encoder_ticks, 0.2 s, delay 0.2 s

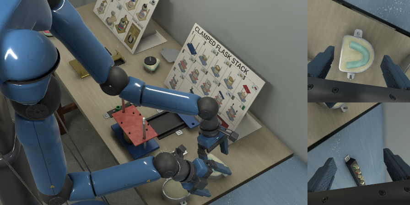R joints -6 -8 105 -1 -47 83, 551 -166 958, 76 8 -64, 62 20 76, 94. L joints -23 26 62 8 -76 149, 584 -28 894, 15 -21 -97, -80 -60 0, 94. Torso joints 801. Base. Camera 254 -969 2174, 9 70 -71, 99 -13 -1
1977,1952,3246,2042,1515,2988,94,1788,2345,2758,2136,1187,3740,94,801,0,0,2048

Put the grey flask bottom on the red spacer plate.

1977,1952,3246,2042,1515,2988,94,1788,2361,2658,2140,1269,3728,94,801,0,0,2048
